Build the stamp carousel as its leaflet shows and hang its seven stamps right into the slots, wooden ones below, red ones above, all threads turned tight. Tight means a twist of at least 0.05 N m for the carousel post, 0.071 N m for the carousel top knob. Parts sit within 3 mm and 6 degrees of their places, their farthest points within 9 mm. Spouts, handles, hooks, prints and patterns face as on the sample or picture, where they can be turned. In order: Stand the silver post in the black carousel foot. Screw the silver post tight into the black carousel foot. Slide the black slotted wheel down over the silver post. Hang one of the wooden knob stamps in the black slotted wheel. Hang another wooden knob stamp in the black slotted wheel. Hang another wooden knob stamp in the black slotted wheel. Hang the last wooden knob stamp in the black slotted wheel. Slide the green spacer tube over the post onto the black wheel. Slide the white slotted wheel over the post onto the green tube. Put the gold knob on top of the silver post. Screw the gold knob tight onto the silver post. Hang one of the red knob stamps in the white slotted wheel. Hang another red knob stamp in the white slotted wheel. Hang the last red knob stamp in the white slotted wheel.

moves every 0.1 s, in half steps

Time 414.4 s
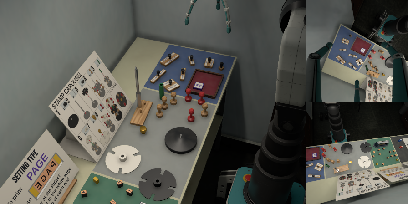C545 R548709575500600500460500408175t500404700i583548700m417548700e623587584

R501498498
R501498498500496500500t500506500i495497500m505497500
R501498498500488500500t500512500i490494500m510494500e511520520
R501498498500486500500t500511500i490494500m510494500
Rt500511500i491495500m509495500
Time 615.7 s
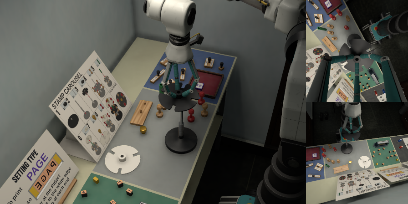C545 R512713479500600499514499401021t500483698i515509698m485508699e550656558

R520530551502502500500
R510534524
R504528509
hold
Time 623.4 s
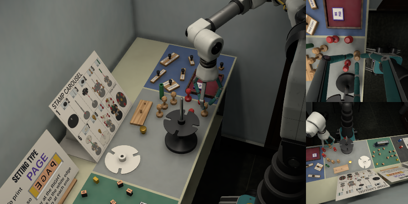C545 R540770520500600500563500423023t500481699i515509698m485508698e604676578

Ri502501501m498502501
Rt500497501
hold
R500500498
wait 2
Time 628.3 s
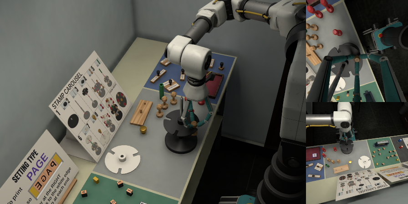C545 R526755481500600501527500404018t500484699i513508699m486508699e561684562

Ri501500500m499500500
Rt500499500i501500500m499501500
Rt500498500i502501499m499501499
Rt500497500m498501500
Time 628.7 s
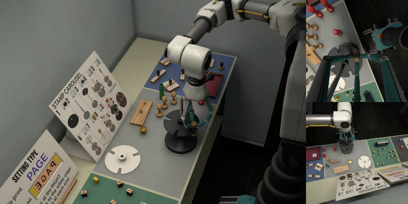C545 R526755481500600500527500404023t500482699i515509699m484509699e562684562

R501490498t500492500i507504500m493504500
R502478500i507504500e501482506
R502456501500496500500t500495500m495503500
R502436510500486500500i502502500
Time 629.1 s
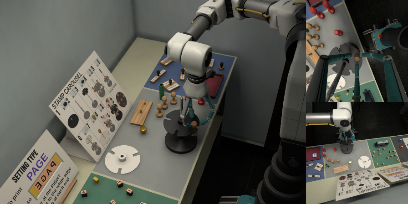C545 R526752482500600500528500404039t500474699i522513699m477513699e561682562

R506426536500454500500
R507428566500422500500
R500448598500400500500
R487472620500392500500
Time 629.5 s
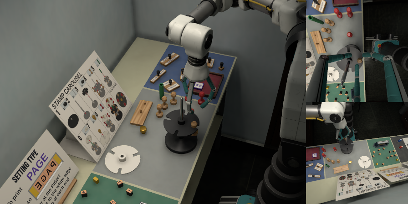C545 R526742492500600500563500422040t500474699i523513699m477513699e568675568

R464500629500396500500
R446520630502402500500
R428536623502408500500
R416546616502412500500e525498509
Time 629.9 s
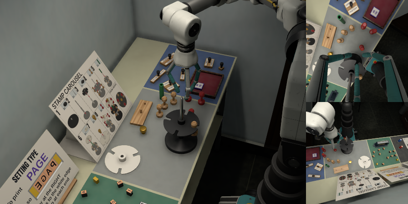C545 R517745512501600500593500464040t500474699i523513699m477513699e580672574

R410558609502414500500e504504501
R409566601502416501500
R421574582500426502500
R437578564500440502500
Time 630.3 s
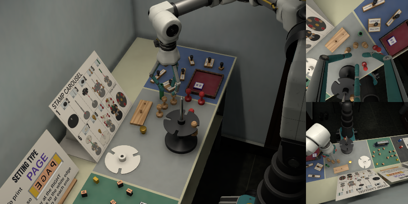C545 R504756528501600500600499506040t500474699i523513699m477513699e579673573

R460570540500462502500
R478554520502478501500
R493532506
hold
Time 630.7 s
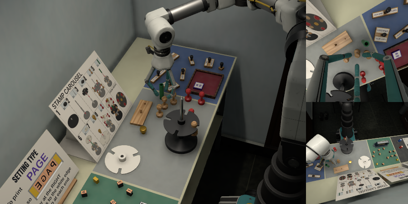C545 R500764531501600500598499519040t500474699i523513699m477513699e577677572

hold
R501500498
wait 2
R501504498t500503500i497498500m504498500
R501512498
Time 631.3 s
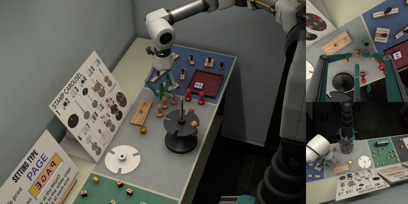C545 R500765532500600501598499520038t500475699i522513699m478513699e577677572

R502524500498500500500t500503500m503498500
R500532500t500502500i497498499m503498499
R500532500t500506499i492495498m508495498
R501526498t500499500i500500501m501499500
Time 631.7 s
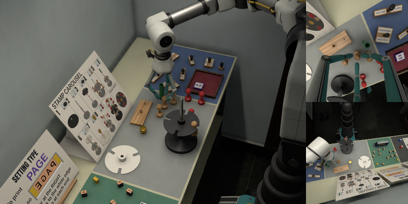C545 R500769532500600500598500520026t500479699i516510698m484509698e577679571

R501516498t500503499i496498499m504498499
Rt500498501i504502501m495503501
Rm496502501
hold
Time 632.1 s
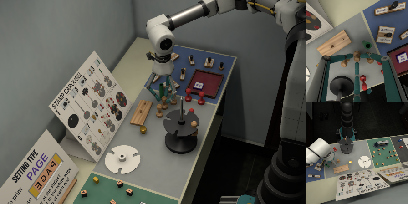C545 R500772532500600500598500520027t500479699i517510699m483510698e577680571

hold
Rt500502500i499499500m502499500
R501498498500502502500t500508500i494496500m507496500
Rt500501500i499500500m501500500
Rt500505498i493496498m506496498
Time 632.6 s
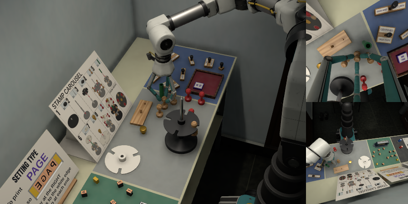C545 R500772532500600500598500519022t500483699i516509699m485509699e578680571

Rt500508497i489494496m511494496
R500496498t500511497i486492496m514492496
R500490498m513493496
R501478498
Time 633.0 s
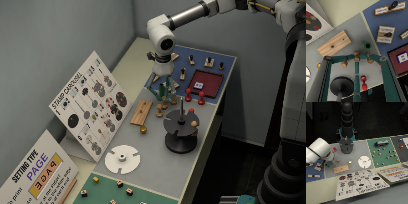C545 R500772532500600500598500519018t500485698i513508699m487508699e578680571

R501458498
R501434496500504500500
R495410489500516500500
R488394476500528498500
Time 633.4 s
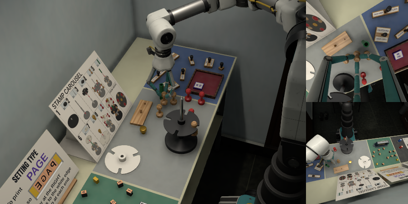C545 R500764532499600500599501516018t500485698i513508699m487508699e578677572

R474402451500540498500e459464491
R462424425500546498500
R453454396500548500500
R450482374500548500500
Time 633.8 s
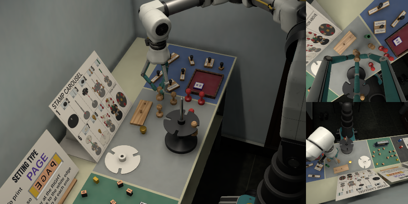C545 R495751522500600500600500494018t500485698i513508699m487508699e570673569

R462502361500548500500
R480514359500548500500
R503516380500542500500
R524512408500532500500
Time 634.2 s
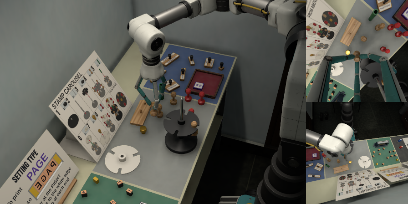C545 R490752501500600500595500469018t500485698i513508699m487508699e556676561

R530506444500520500500
R528502469
hold
R508498492
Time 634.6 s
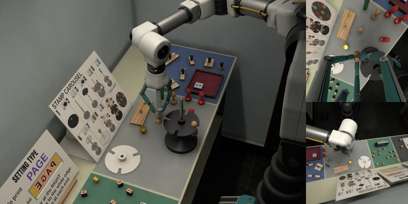C545 R494753494500600500592500461018t500485698i513508699m487508699e555677559

hold
hold
hold
R507498494
R514498491
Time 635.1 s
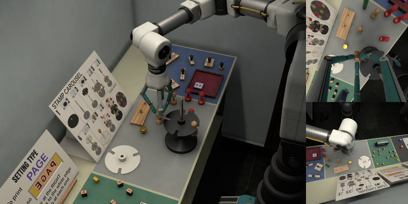C545 R495753494500600500592500461018t500485698i513508699m487508699e555678559

R524498486
R533500484
R537502481
R539504481
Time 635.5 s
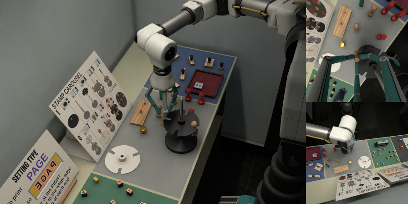C545 R500753492500600500592500461018t500485698i513508699m487508699e556678560

R533506484
R526508488
R516508490
R509506494
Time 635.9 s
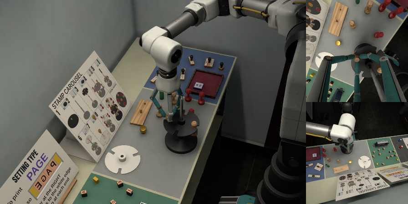C545 R503755490500600500592500461018t500485698i513508699m487508699e557679561

R503504495t500508498i487493495m513493495
hold
hold
hold
Rt500506498i490495496m510495496
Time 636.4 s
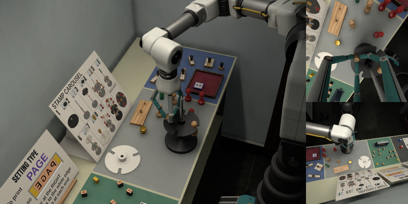C545 R504755490500600500592500461018t500485699i513508699m487508699e557680560

Rt500502500i497498499m503498499
Rt500499500i501500500m499500500
Rt500499500i501501500m499501500
Rt500498500i501501500m499501500
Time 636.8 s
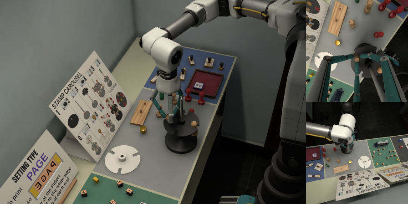C545 R504755490500600500592500461022t500483699i515509699m485509699e557680560

R501496498t500498500i502501500m498501500
R501488498t500494500i505503500m495503500
R502476500t500493500i507504500m493504500
R500456502t500494500
R500438510m497502500
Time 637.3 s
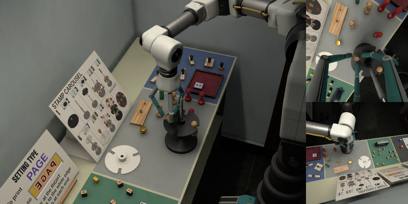C545 R504753490500600500592500461037t500475699i522513699m478512699e557678561

R499432533500498500500
R500438564500494500500
R505460601502482500500m499500500
R511488627502470500500e590474553
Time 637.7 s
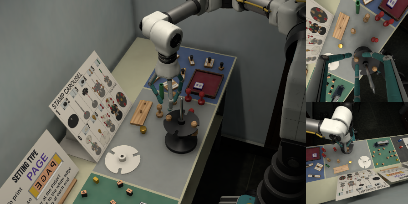C545 R503744499500600500593500464040t500474699i523513699m477513699e562673565

R516514640500456500500
R523534643500446500500
R528554639500438500500
R530568631502434500500
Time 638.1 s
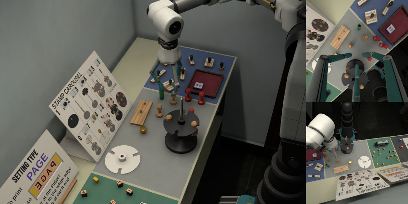C545 R506748521500600500599500489040t500474699i523513699m477513699e578672573

R526578611502438500500
R522582587502448500500
R515572556502466500500
R509558529502480501500
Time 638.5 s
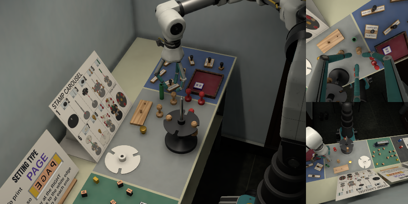C545 R509760537501600500598499518040t500474699i523513699m477513699e588674575

R504534509
hold
R500504500
R501500498500500500500
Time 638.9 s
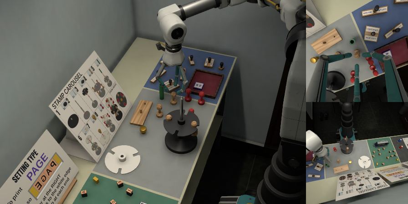C545 R510765538500600501597500522040t500474699i523513699m477513699e589676575

hold
hold
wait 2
R500504498t500504500i496498500m504498500
R500510498
